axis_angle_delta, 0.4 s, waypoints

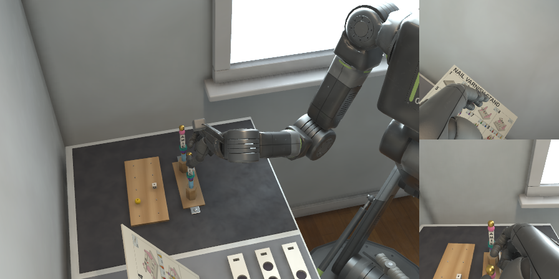R 391 -432 168, 43 -44 -79, -72 -70 0, 16, tips 17 25 106, 17 69 108, 6 44 74, -10 40 66, -22 39 60. L 511 107 386, -5 -98 -17, -100 5 1, 96, tips 15 12 123, 21 -106 124, 4 -106 125, -13 -107 122, -28 -104 102. Base. Camera 944 234 1088, -48 -51 -71, -73 69 0

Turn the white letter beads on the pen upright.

right position: 0.0 -0.1 -6.1; rotation: -0.01 -0.03 -1.00 0.7; gripper: 1.6; thumb: 0.0 0.0 0.0; index: 0.0 0.0 0.0; middle: 0.0 0.0 0.0; ring: 0.0 0.0 0.0; little: 0.0 0.0 -0.1
left position: 0.0 0.0 0.1
base: 0.0 0.0 0.0
